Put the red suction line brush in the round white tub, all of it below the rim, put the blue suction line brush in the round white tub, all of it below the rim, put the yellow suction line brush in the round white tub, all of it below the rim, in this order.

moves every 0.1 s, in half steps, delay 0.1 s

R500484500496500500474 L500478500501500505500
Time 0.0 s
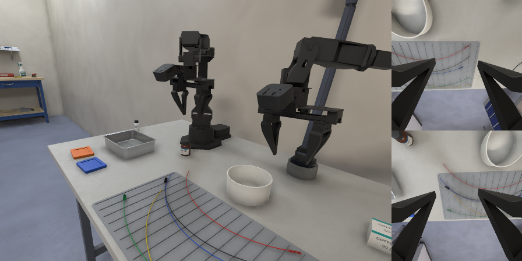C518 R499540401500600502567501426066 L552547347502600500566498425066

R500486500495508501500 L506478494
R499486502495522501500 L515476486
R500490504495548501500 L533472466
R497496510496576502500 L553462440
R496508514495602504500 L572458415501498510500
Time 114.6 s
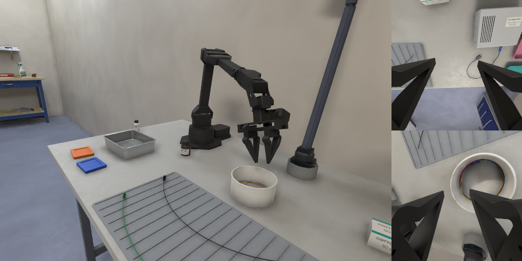C518 R548565380507594466452533581040 L595540304500600501566501425066

R367426578526534492500
R365428581526536494500
R366428584527536497500
R369430586528536500500
R379432585525536501500
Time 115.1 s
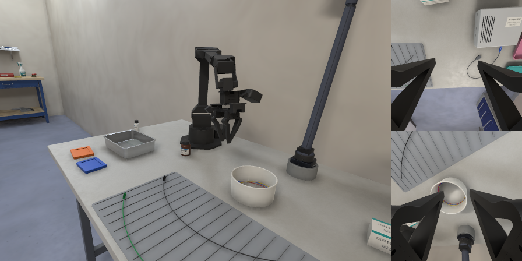C518 R520555397504599487476514596040 L595540304500600501566501425066

R391434576521532500500
R413440558513526501500
R437450542508520502500
R461460524
hold
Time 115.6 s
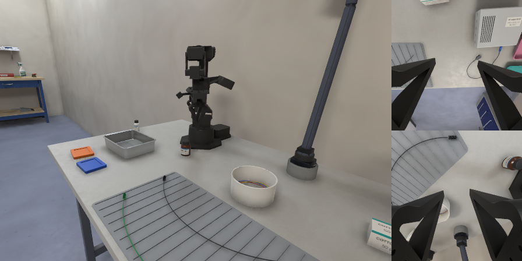C518 R502548410502600504494496600040 L595540304500600501566501425066

R492472502
hold
hold
hold
hold
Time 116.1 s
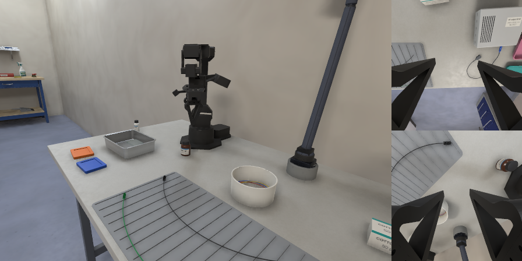C518 R501547411502600505495495600040 L595540304500600501566501425066

hold
hold
hold
hold
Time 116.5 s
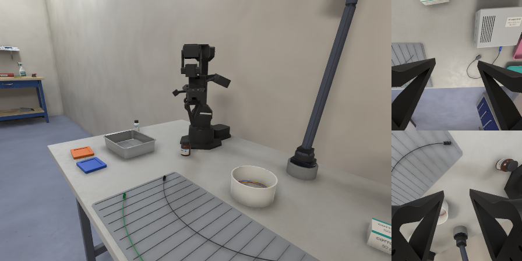C518 R501547411502600505495495600040 L595540304500600501566501425066

hold
hold
hold
hold
hold
hold
hold
hold
R497476498
done
